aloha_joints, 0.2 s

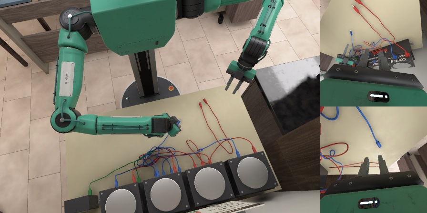R joints 71 19 -95 96 91 -57 -42, 482 86 97, -21 46 -86, -91 -40 0, 26. L joints 116 95 -120 135 88 -58 -7, 431 353 259, 36 -36 -86, 72 69 1, 26. Torso joints 758. Base. Camera 801 -32 1098, -40 5 -91, 23 97 -4
[2.019, 1.661, -2.090, 2.352, 1.544, -1.014, -0.121, 0.24, 1.242, 0.340, -1.656, 1.679, 1.587, -1.000, -0.736, 0.23, 0.758, 0.000, 0.000, 0.000]

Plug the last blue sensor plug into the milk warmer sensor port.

[2.020, 1.662, -2.088, 2.353, 1.546, -1.016, -0.121, 0.24, 1.228, 0.288, -1.664, 1.632, 1.651, -1.066, -0.943, 0.23, 0.756, 0.000, 0.000, 0.000]
